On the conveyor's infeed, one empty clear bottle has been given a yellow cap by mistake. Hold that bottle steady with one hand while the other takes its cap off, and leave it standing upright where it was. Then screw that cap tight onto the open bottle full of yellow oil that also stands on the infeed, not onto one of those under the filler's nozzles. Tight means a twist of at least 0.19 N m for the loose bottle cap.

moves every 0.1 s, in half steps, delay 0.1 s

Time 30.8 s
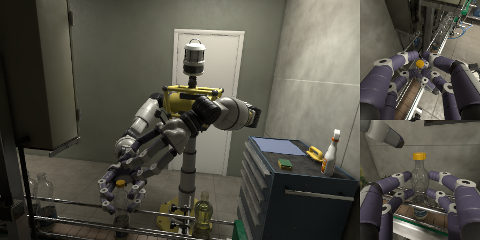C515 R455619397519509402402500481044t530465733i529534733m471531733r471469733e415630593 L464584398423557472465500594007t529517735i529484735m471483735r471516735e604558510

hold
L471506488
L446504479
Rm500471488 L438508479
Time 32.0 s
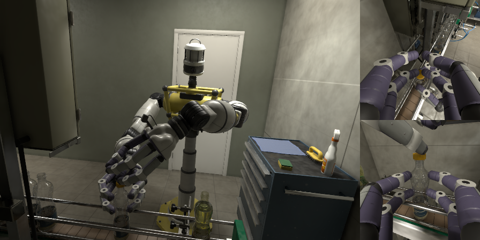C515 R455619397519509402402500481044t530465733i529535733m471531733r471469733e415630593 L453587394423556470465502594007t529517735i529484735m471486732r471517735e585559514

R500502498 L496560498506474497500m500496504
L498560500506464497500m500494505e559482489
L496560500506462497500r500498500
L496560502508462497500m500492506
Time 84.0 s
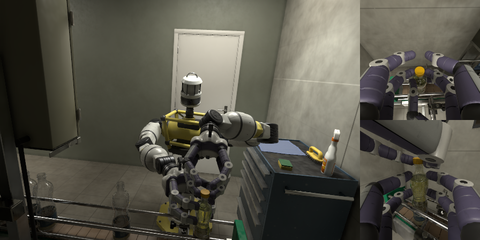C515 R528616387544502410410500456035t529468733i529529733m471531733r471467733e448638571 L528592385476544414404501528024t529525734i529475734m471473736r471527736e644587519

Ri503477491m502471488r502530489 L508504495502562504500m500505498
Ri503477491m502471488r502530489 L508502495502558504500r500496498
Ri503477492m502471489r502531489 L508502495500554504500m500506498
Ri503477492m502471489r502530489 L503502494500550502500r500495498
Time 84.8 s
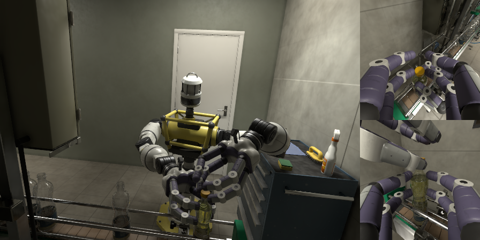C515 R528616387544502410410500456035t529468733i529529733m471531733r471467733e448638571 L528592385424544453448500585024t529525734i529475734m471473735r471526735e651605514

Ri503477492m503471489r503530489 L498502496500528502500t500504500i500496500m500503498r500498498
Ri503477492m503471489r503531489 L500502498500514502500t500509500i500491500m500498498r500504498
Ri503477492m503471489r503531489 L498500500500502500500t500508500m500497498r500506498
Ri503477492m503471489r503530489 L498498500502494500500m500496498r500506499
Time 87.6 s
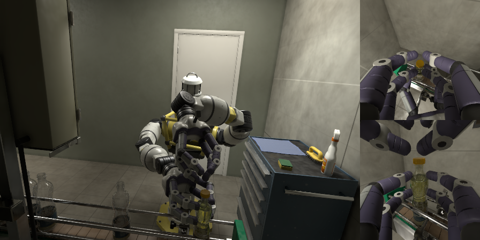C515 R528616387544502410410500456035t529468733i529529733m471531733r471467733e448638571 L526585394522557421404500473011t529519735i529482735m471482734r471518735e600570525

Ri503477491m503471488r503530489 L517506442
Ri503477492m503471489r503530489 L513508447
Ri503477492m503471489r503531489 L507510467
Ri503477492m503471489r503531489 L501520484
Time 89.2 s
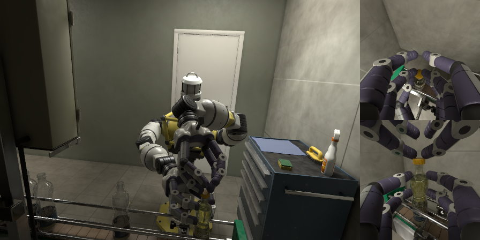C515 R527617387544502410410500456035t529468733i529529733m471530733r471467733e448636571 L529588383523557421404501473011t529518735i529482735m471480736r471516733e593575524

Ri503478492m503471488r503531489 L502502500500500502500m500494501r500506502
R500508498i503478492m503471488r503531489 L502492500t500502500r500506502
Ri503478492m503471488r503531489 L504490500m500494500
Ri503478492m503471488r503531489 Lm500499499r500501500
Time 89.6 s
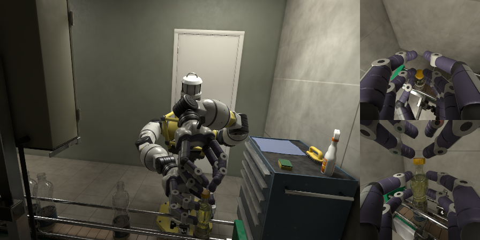C515 R528616387544502410410500456035t529468733i529529733m471530733r471467733e447636571 L529587383522558421404500473016t529521735i529479735m471475737r471522735e595574524

Ri503478492m503471488r503530489 L498500500m500503498r500499500
Ri503478492m503471488r503530489
Ri503478492m503471488r503531489 Lt500498499i500503499m500506498r500497499
Ri503478492m503471488r503531489 Lt500494498i500509497m500510497r500491497
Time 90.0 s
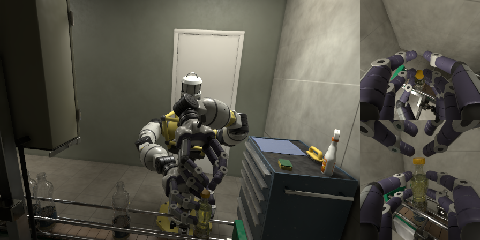C515 R528616387544502410410500456035t529468733i529529733m471530733r471467733e447636571 L529586383522558421404500473016t529521735i529479735m471478735r471521735e595574524

Ri503478492m503471488r503531489 L500504500t500497499i500504499m500504499r500496499
Ri503478492m503471488r503530489 L500508500t500495498i500508497m500508497r500492497
Ri503478492m503471488r503531489 L500512498t500502501i500496501m500497501r500503501
Ri503478492m503471488r503531489 L500518496i500496502
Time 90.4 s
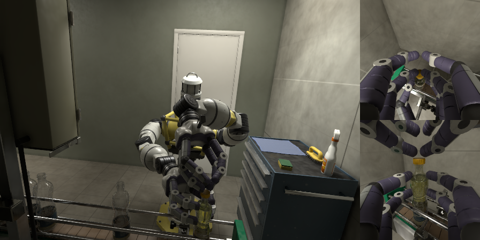C515 R528616387544502410410500456035t529468733i529529733m471530733r471467733e447636571 L529587384522557421404500473004t529516733i529487732m471486732r471514732e595574524

R500510498i503478492m503471488r503531489 L497524494502500500500r500506502
R500512496i503478492m503471488r503531489 L497534492m500494503r500506503
Ri503478492m503471488r503530489 L495544488504500500500i500499500m500493503r500507503
R499512494i503478492m503471488r503530489 L495550488m500492504r500508504
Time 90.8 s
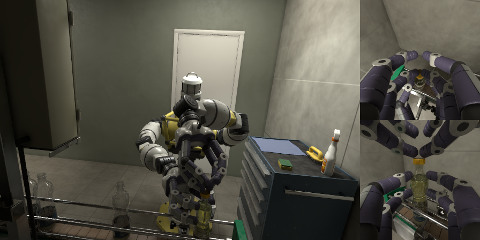C515 R528616388544502410410500456035t529468733i529529733m471531733r471467733e448636571 L529587384522557421404500473011t529519734i529482735m471486732r471514732e595575523

R499514494i503478492m503471488r503530489 L493556487506500497500m500491504r500509504
R499514494i503478492m503471488r503531489 Lm500490505r500510505
Ri503478492m503471488r503531489 Lm500489505r500512505
Ri503478492m503471488r503531489 Lm500488506r500513506
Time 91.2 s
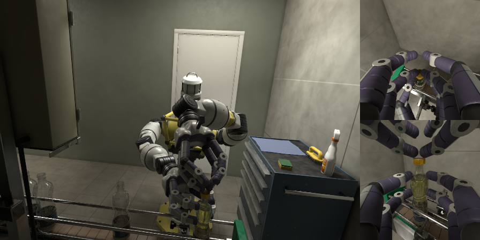C515 R528617388544502410410500456035t529468733i529529733m471530733r471467733e448636571 L529587383523558422404501473012t529519734i529481734m471485732r471513732e593575524

Ri503478492m503471488r503531489 Lm500487506r500514506
Ri503478492m503471488r503531489 L497548488m500486506r500515506
Ri503478492m503471488r503531489 L499536492502500502500r500517507
Ri503478492m503471488r503530489 L502520496m500485507r500518507
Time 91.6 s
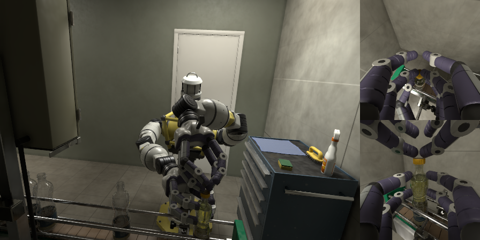C515 R528617387544502410410500456035t529468733i529529733m471530733r471467733e448636571 L529587383523558422404501473012t529519734i529481734m471485732r471513732e593575524

Ri503478492m503471489r503530489 L502504498500500502500m500484507r500519507
Ri503478492m503471489r503531489 L502496498m500484506r500518506
R498514496i503478492m503471489r503531489 Lm500500499r500501500
Ri503478492m503471489r503531489 L502492500m500509496r500490496
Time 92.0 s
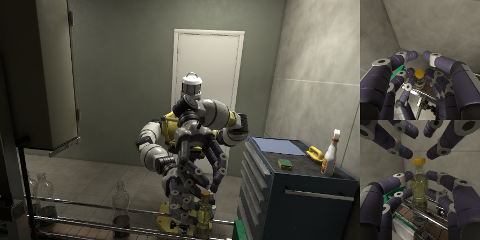C515 R527617387544502410410500456035t529468733i529529733m471530733r471467733e448636571 L529586384523558421404500472012t529519734i529481734m471470739r471531739e594574524

Ri503478492m503471489r503531489 Lm500510496r500488496
Ri503478492m503471488r503531489 Lr500492497
Ri503478492m503471488r503531489 Lm500503499
Ri503478492m503471489r503531489
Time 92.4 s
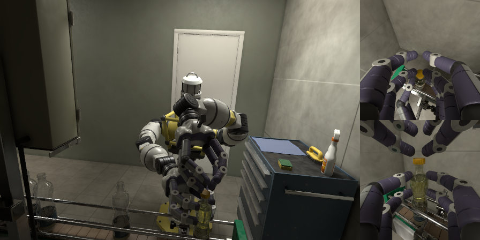C515 R528617387544502410410500456035t529468733i529529733m471530733r471467733e448636571 L529586384522558422404500473012t529519734i529481734m471480735r471520735e594574524

Ri503478492m503471489r503531489 L498504498
Ri503478492m503471489r503531489
Ri503478492m503471489r503531489
Ri503478492m503471489r503531489
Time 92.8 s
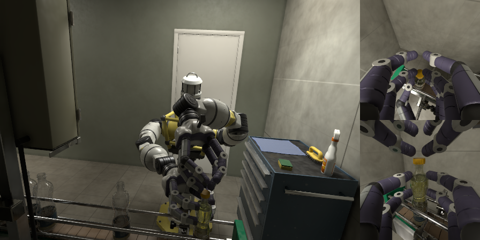C515 R527617387544502410410500456035t529468733i529529733m471530733r471467733e448636571 L529586384522558421404500473012t529519734i529481734m471481735r471520735e594574524

Ri503478492m503471489r503531489
Ri503478492m503471489r503531489
R500510498t499516494i503478492m503471489r503531489
R500508500i503478492m503471489r503531489 L500506498
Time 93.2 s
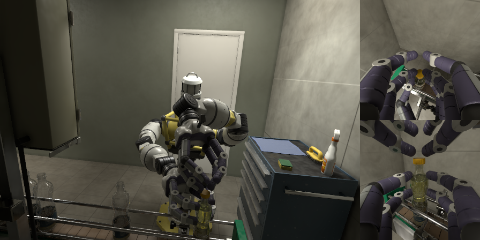C515 R527617387544502410410500456035t529468733i529529733m471530733r471467733e448636571 L529586384522558421404500473012t529519734i529481734m471481735r471520735e594574524

Ri503478492m503471489r503531489 L498514496
Ri503478492m503471488r503531489 L498524496
R500510498i503478492m503471488r503531489 L497530494502500500500
R500512498i503478492m503471488r503531489 L495534492
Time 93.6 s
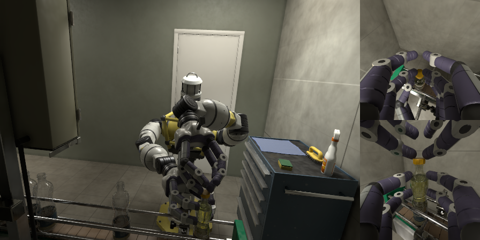C515 R528616387544502410410500456035t529469733i529529733m471531733r471467733e448636571 L529588383523558421404500472012t529519734i529481734m471481734r471520735e595575523

Ri503478492m503471488r503530489 L493542489504500500500r500499500
R500514496i503478492m503471488r503531489 L493548489
Ri503478492m503471488r503530489 L495550488
Ri503478492m503471488r503531489
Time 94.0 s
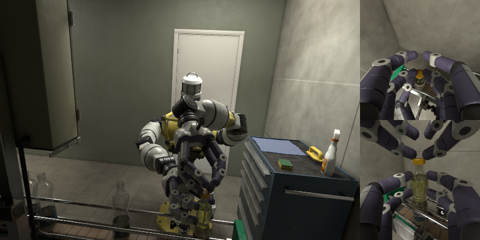C515 R527616387544502410410500456035t529469733i529529733m471531733r471467733e448636571 L529589383523558422404501473012t529519734i529481734m471481733r471519734e593576523

Ri503478492m503471488r503530489
Ri503478492m503471488r503531489 Lm500500502
Ri503478492m503471488r503531489 L495550488502502502500
R499514494i503478492m503471488r503531489 L495554486502506502500
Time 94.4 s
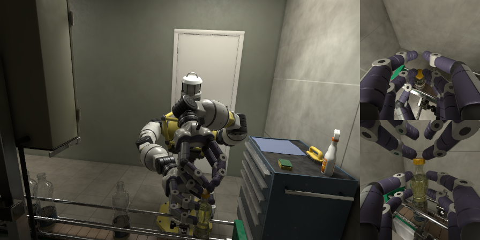C515 R527616387544502410410500456035t529469733i529529733m471531733r471467733e448636571 L529589383523558422404501473012t529519734i529481734m471481734r471519734e593576523

Ri503478492m503471489r503531489 L495560484502512502500
R499516492i503478492m503471489r503531489 L494564482504520502500m500500503r500499501
Ri503478492m503471488r503530489 L494570482504530502500
Ri503478492m503471488r503531489 L496574482504538504500
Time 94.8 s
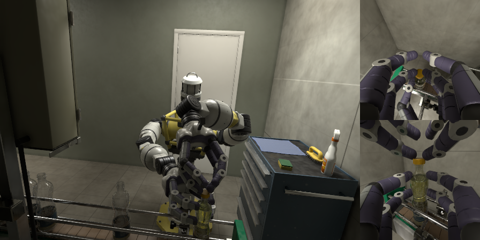C515 R527616387544502410410500456035t529469733i529529733m471531733r471467733e449636571 L528589383513559420401503485012t529519734i529481734m471480734r471519734e603575522

R501510492i503478492m503471489r503531489 L501510492502496500500t500501500i500499500
R499510492i503478492m503471489r503531489 L499510490500494500500m500500503
Ri503478492m503472489r503530489
R504510498i503478492m503471489r503531489 L510516495
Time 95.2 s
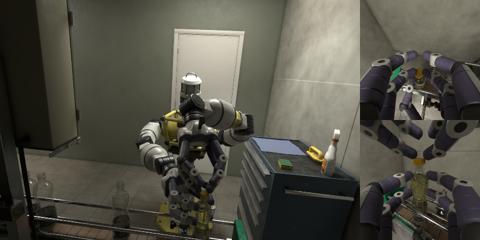C515 R526616387543502410410500457035t529469733i529529733m471531733r471467733e449635571 L526588383511559420401504490014t529520734i529481734m471481736r471520736e604575522

Ri503478492m503471489r503530489 L503514494r500499499
R498512498t499515495i503477492m503471489r503530489 L497516494m500499500r500499499
Ri503477492m503470488r503530489 L501524494498500504500
R500514500i503477492m503470488r503530489 L499534494497500506500r500498499
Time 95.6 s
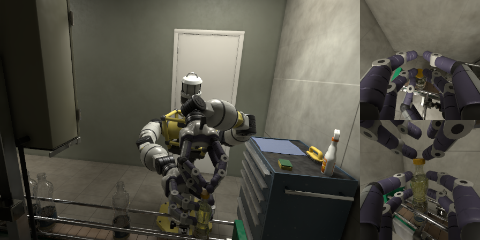C515 R527616387544502410410500456035t529469733i529529733m471531733r471467733e449635571 L528588383510558419401503490014t529520734i529480735m471481735r471521735e607575522

Ri503477492m503470489r503530489 L501542494499502506500m500498500
Ri503477492m503470489r503530489 L497552490502506502500
R502514498i503477492m503470489r503530489 L497558486502512502500r500497499
Ri503477492m503470488r503530489 L497564484504520502500
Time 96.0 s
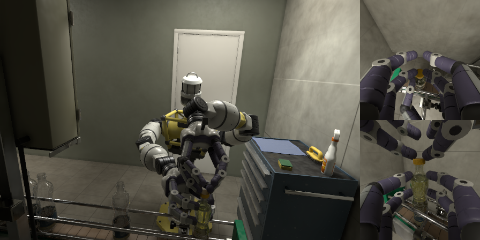C515 R527616387543501410410500457035t529469733i529529733m471531733r471467733e448636571 L528589383506557418400501493014t529520734i529480735m471481733r471520734e612576521

Ri503477492m503470488r503530489 L500568482504530502500
Ri503477492m503470488r503530489 L498570482504536502500
Ri503477492m503470488r503530489 L502570482504540504500m500499503
R502514496i503477491m503470488r503530488 L500570482506542503500
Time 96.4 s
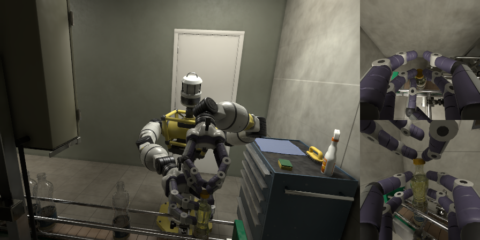C515 R527616387543501410410500457035t529469733i529529733m471531733r471467733e448636571 L527589383488557419401503516014t529520734i529480735m471480733r471520734e625579519

Ri503477492m503470488r503530489 L502570480506544503500
Ri503477491m503470488r503530488 L500570480506544505500r500497500
R502514496i503477491m503470488r503530488 L500570480505544506500m500499504
Ri503477492m503470489r503530489 L500570480505544506500
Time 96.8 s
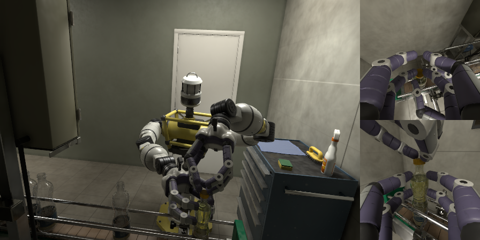C515 R527616387543501410410500457035t529469733i529529733m471531733r471467733e449636571 L527589383465559427410502544014t529520734i529480735m471481733r471521735e636585518

Ri503477492m503470489r503530489 L500568480504544504500m500498504
Ri503477492m503470489r503530489 L498568480504544504500r500495499
Ri503477492m503471489r503530489 L496562482505542506500m500497504r500493498
R504514498i503477491m503470488r503530488 L496556482503538506500
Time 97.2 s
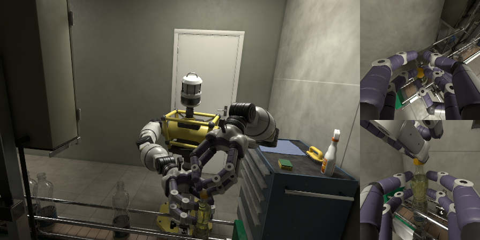C515 R527616387543502410410500457035t529469733i529529733m471531733r471467733e449636571 L527589384446560441427501568014t529520734i529480735m471481734r471524736e639591516

R504512498i503477492m503470489r503530489 L497550484503534506500m500497504r500491497
R504512500i503477492m503470489r503530489 L495542486502528504500m500496505r500489496
Ri503477492m503471489r503530489 L493542485502518504500
Ri503477492m503470489r503530489 L489542487m500495504r500488496
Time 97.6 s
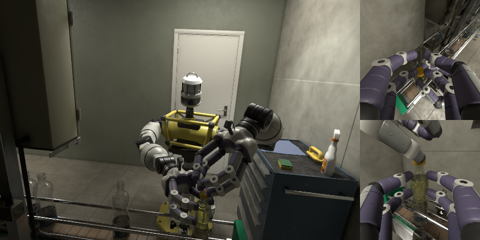C515 R527616387543502410410500457035t529469733i529529733m471531733r471467733e448636571 L527589384435559452441500580014t529520734i529480735m471482735r471523736e635594514

Ri503477491m503470488r503530488 Lr500488496
Ri503477491m503471489r503530488 L489542487r500488495
Ri503477491m503471489r503530488 L491540487m500495504r500488495
R506510501i503477492m503471489r503530489 L495524490500502504500r500488495
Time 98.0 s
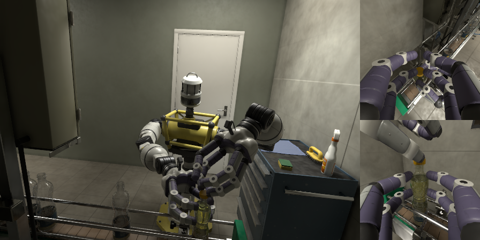C515 R527616387543502410410500457034t529469733i529529733m471531733r471467733e448636571 L527589384435559452441500581014t529520734i529480735m471481735r471522735e635594514

R506508503t499512496i502481494m502476492r502525492 L498506496498502504500m500494503r500488495
Rt500504498i501493498m501491497r501510497 L498494498
Rt500499500i500501500m500501500r500499500 L498484498498500504500t500504500i500495500m500490502r500496497
R502508504t500497500i500503500m500502500r500497500 L504468504498496504500t500516500i500484500m500479500r500512499
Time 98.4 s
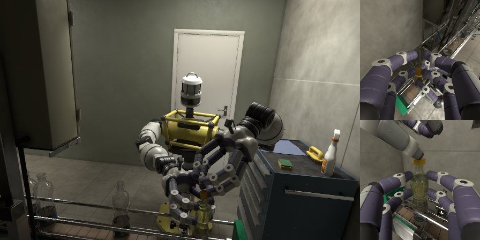C515 R527616387543502410410500457037t530468733i529531734m471533733r471466734e448636571 L526587385435558452441500581015t529521734i529480734m471475738r471513731e635593514

Rt500496500i500504500m500503500r500496500 L513456511498494502500t500522500i500478500m500479498r500527502
R501506506t500484501i500518500m500515501r500484501 L518454521500494500500m500487497r500527503
R499504508t500470500i500531499m500529500r500472500 L522462526500494500500r500517503
R491502517t500476501i500529500r500479501 L525468532500494500500m500500499
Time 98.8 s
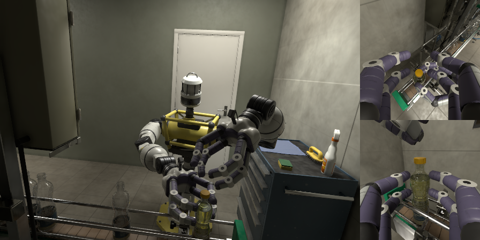C515 R527617388543502410410500457073t530450734i529549734m471548734r471451734e446637571 L530578388436558448437500578058t529542734i529459735m471457735r471540734e639589517

R487496531t500489500i500513500m500513500r500489500 L529470534500494500500e546484516
R478492550t500500501i500501501 L529472536500496500500r500501500e546484516
R467488565 L533476537502496500500
R466486573i500498500 L531478537502496500500
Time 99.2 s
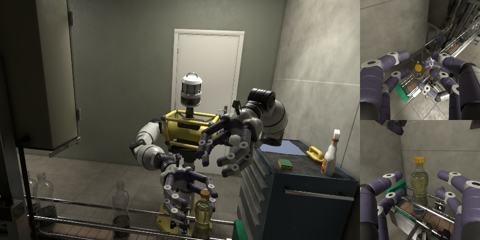C515 R524616395543502410410500457097t530439734i529562734m471561734r471440735e437643572 L536572394439557445434501575059t529543734i529458735m471457735r471542735e647586519

R466486573 L531480535502496500500
R468486573i500499500 L531478537502496500500
R466484571 L533476537502496500500
R466484573 L529476534502496500500
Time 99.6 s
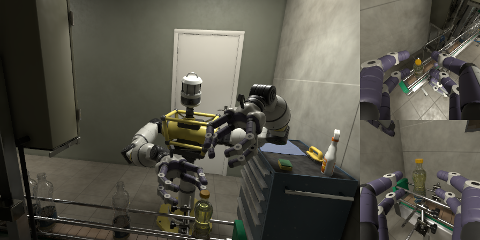C515 R515612412542502409409500458095t530439735i529561735m471561734r471440735e417656577 L543567403441557442430500571059t529543734i529458735m471457735r471543735e659585524

R468484569 L523480528502498500500
R473490559 L520484520502498500500
R482492544 L514486517502498500500
R492496523 L507494507
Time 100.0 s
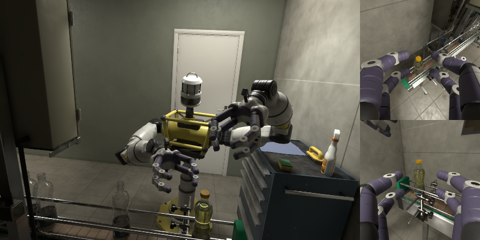C515 R510609425543502410410500457095t530439735i529560735m471561734r471440735e407661582 L548562408442557441428500570059t529543734i529458735m471457735r471543735e663583526

R497498508
hold
L500502500
R500500500
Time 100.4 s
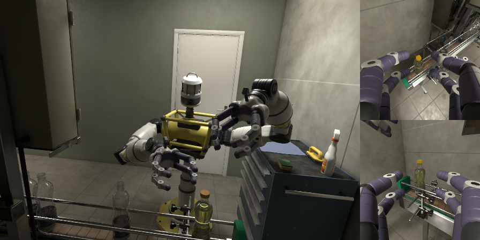C515 R509609426543502410410500456095t530439735i529560735m471561734r471440735e406661582 L548562408443557441428500570059t529543734i529458735m471457735r471543735e663583526

hold
L500500500
hold
L500500502
hold
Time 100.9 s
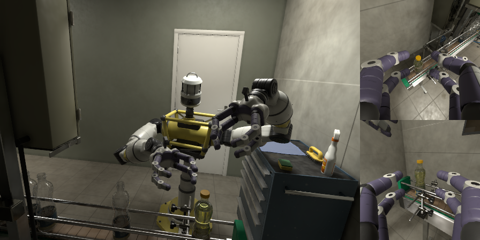C515 R509609426544502410410500456095t530439735i529560735m471561734r471440735e405661582 L548562408443557441428500570059t529543734i529458735m471457735r471543735e663583526

L502500500
hold
L500500500
hold
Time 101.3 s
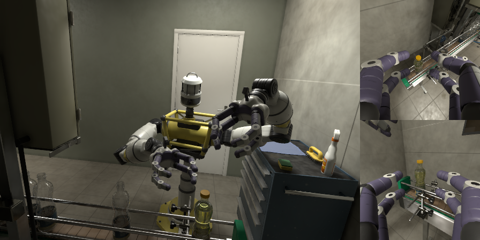C515 R509609426544502410410500456095t530439735i529560735m471561734r471440735e405661582 L548562408443557441428500570059t529543734i529458735m471457735r471543735e663583526

hold
hold
hold
hold
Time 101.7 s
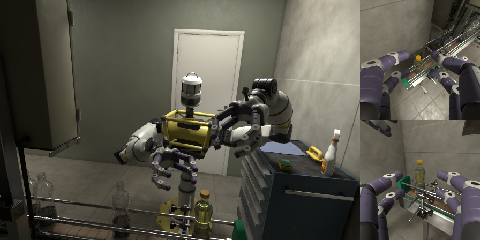C515 R509609426544502410410500456095t530439735i529560735m471561734r471440735e405661582 L548562408443557441428500570059t529543734i529458735m471457735r471543735e663583526

hold
hold
hold
hold
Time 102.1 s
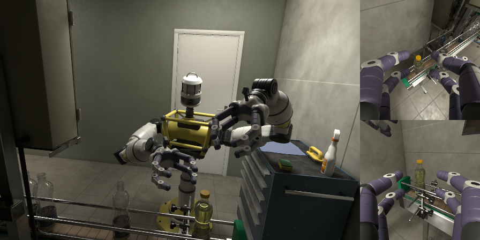C515 R509609426544502410410500456095t530439735i529560735m471561734r471440735e405661582 L548562408443557441428500570059t529543734i529458735m471457735r471543735e663583526

done
